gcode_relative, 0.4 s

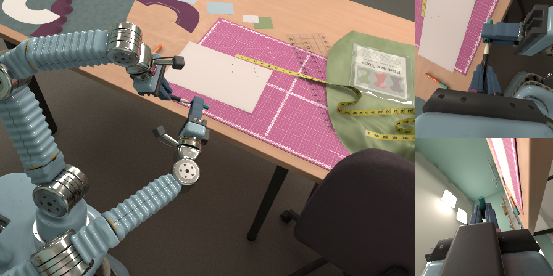R 297 543 851, -34 94 9, -31 -2 -95, 12. L 220 505 885, 20 37 -91, 26 -91 -31, 11. Camera 585 -57 1608, -22 54 -81, 88 46 7

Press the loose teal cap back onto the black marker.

T1 G91 G1 X-19.7 Y-8.1 Z6.1 A0.1 B-0.1 C-0.1 S0.0
T2 G91 G1 X-0.5 Y0.3 Z0.0 A0.0 B0.0 C0.0 S0.0
